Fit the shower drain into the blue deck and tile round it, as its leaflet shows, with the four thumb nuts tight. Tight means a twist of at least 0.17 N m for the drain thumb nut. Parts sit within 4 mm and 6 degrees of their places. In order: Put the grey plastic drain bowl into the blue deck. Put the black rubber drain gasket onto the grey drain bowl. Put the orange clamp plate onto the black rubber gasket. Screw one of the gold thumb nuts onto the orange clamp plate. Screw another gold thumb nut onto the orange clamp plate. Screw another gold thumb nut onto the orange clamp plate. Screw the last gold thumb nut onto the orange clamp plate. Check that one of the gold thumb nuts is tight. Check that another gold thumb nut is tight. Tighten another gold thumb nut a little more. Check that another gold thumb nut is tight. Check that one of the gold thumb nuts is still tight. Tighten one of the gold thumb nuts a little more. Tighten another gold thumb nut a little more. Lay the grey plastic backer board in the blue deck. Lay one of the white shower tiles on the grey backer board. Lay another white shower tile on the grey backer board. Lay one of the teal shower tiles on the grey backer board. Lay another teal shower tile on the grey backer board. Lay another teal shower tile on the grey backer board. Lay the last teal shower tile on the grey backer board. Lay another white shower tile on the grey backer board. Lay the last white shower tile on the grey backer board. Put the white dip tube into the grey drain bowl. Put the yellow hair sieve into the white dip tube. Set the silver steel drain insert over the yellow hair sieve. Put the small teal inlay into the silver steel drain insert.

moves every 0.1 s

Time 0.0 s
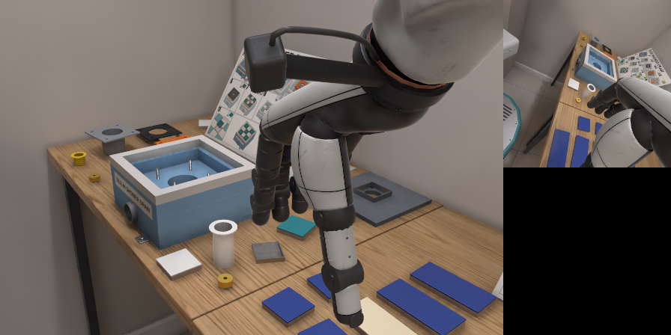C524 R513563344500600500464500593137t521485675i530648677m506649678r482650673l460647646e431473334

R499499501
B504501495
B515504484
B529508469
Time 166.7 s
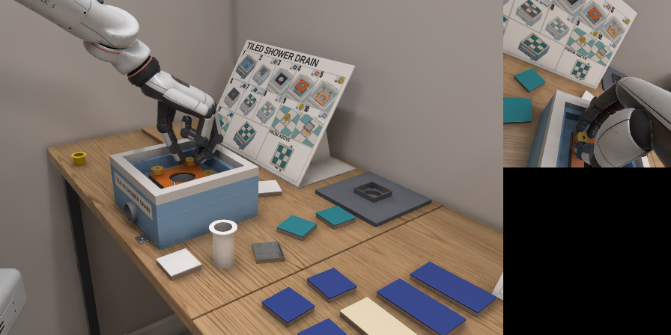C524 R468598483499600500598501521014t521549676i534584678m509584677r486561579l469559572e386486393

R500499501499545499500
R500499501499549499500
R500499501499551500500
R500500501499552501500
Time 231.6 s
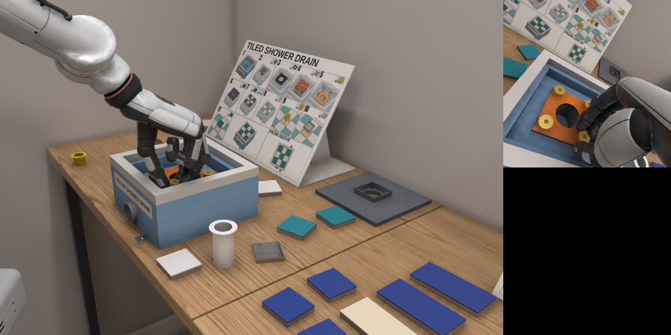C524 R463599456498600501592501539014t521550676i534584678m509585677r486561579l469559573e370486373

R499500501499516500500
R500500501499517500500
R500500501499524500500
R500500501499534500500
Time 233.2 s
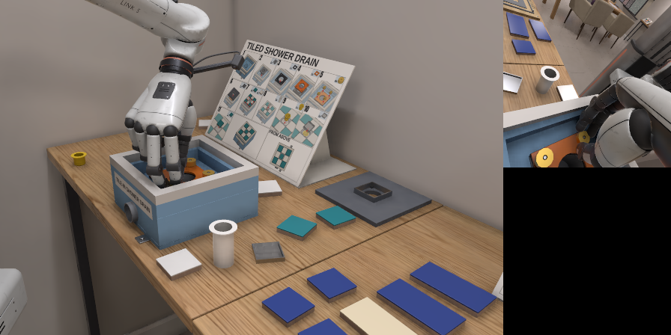C524 R464598457499600500474500404017t518548676i535585678m509587678r486561579l469559573e407496416

Rt503499500i499503500m500501500
Rt501498500i500502500m500502500
Rt501497499i500503500m500503499
hold
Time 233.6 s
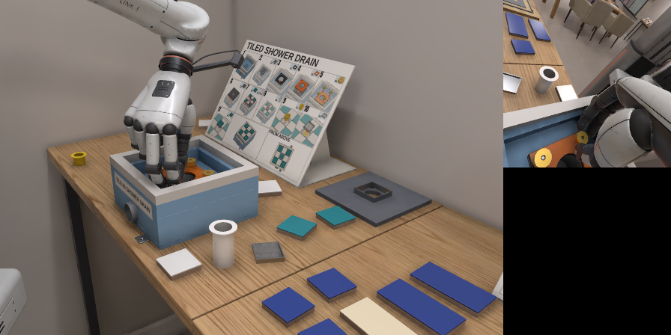C524 R464598457499600500474500404021t520546676i534588678m509589678r486561579l469559573e406496416

Rt501498500m500501500r500499502l500499502
R499499499i500501500
R499496499500496500500r500499502
R499494498500491500500m499501500r500499502l501499502
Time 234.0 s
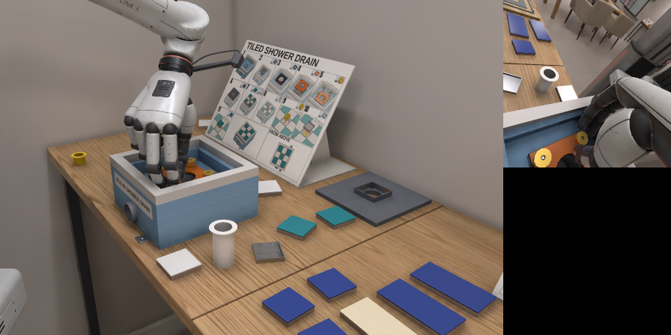C524 R464598457499600500474500403024t521544676i534590678m509589678r486560581l469558574e406496415

R499495498500483499500m500501500r500499503
R499497499500475499500t500499500r500500505l500499502
R499498500500471499500r500500505l500499502
R499499500500471499500r500500505l501497505
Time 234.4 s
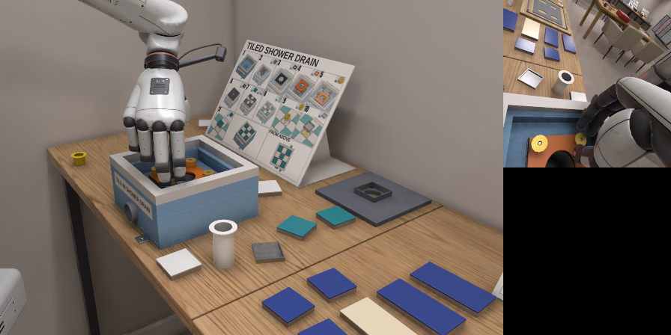C524 R464596457499600500509500400026t521543676i534590678m509590678r486559586l469557577e400493411

R499499500500470500500r499501504
R499499499500470499500r500500503l501498504
R499499499500471499500r500500503l501500502
R499499500500471499500l501501502
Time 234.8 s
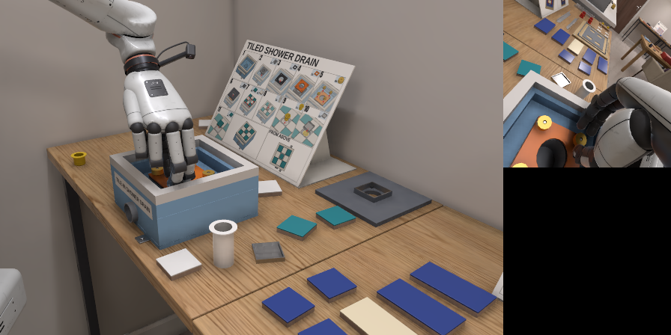C524 R463596457499600500552500415025t521543676i534590678m509589677r486559591l470554582e392488403

R500499499500470499500r500499502
R500499498500470499500l500501502
R500499499501471499500m500504501r500499501
R500499499501471500500m500505502r500499501
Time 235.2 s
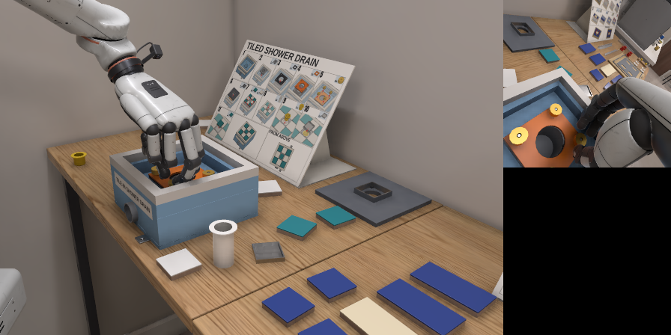C524 R463596457500600499584500446025t521543676i534590678m509588677r486558593l470555584e385486391

R499499498501471500500m500505502
R499499498501471499500
R500499499501471499500
R500499499501471500500m500499499
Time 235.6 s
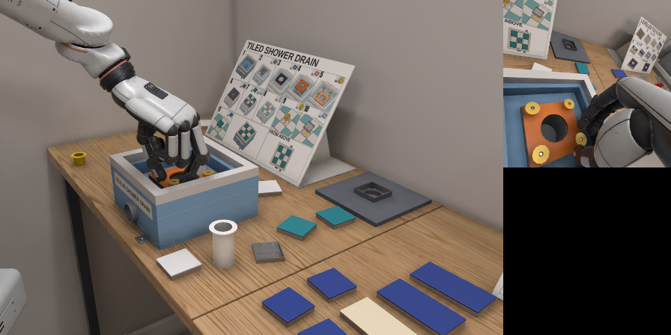C524 R463596457500600499599500489027t521543676i534590678m509592679r486557594l470555584e377485379

R500499499501471500500
R500499499501472499500m500498499
R500499499501475499500m500499500
R500499499501478500500
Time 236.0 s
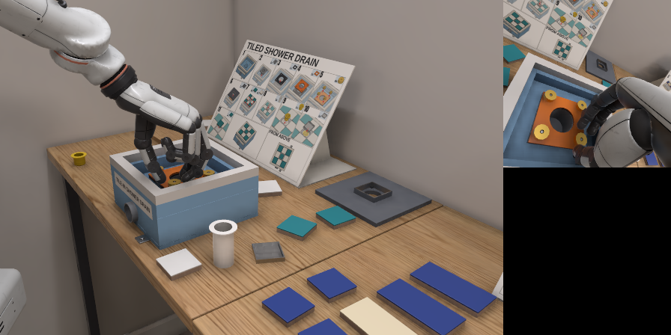C524 R463596456500600499595500530026t521543676i534590678m509591678r486557594l470555584e371486373

R500499499501480500500
R501498499501483500500
R501499499501485500500
R501500500501486500500
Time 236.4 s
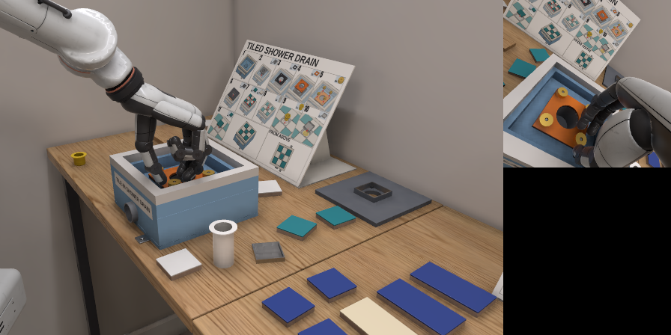C524 R463596456500600499583500556026t521543676i534590678m509591678r486557594l470555584e368486372

R500500500501486500500
R500499499501486501500
R501499499501486501500
R501500500501485501500
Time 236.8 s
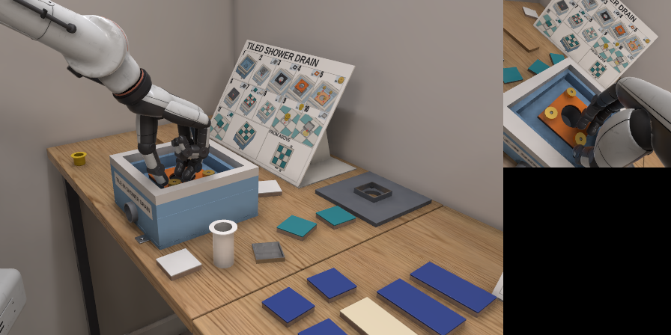C524 R463596456500600500569500572026t521543676i534590678m509590678r486557594l470555584e368486374

R500500500500484501500
R500499500500482500500
R500500500500480500500
R500500500501478501500
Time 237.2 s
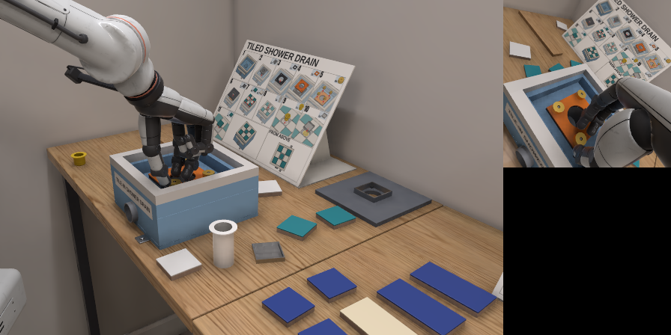C524 R463596456500600500547500588026t521543676i534590678m509590678r486557594l470555584e372486378

R500500500500474501500
R500500500500472501500
R500500500500474501500
R500502500500479502500
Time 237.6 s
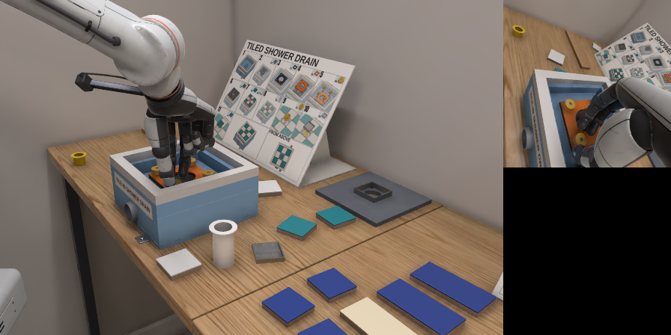C524 R463596456501600500509500600026t521543676i534590678m509590678r486557594l470555584e382485383

R500506499500486502500
R500507499500493501500
R499504499
hold
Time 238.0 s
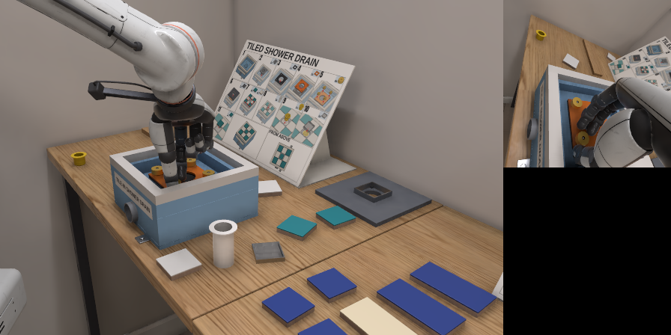C524 R463598456500600500495500600026t521543676i534590678m509590678r486557594l470555584e387486386

hold
hold
R500501499t500504500i500495500m500495500
R500502499499500501500t500509500i500490500m500489500
R499502500t500510500i500490500
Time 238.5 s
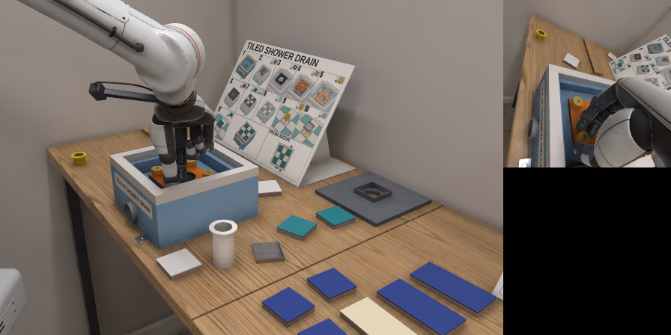C524 R463599456499600500495500600016t521548676i534584678m509586679r486557594l470555584e388486386

R499501500499503500500t501504499i499499499m500498498r500500499l500500499
R499501499499514500500t502515494i498496497m499495496r500500496l500501497
R499501499500525500500t504527489i497491495m499489493l501501496
R499500500500531499500t504527489i498489495m499487494r500500496l501501496
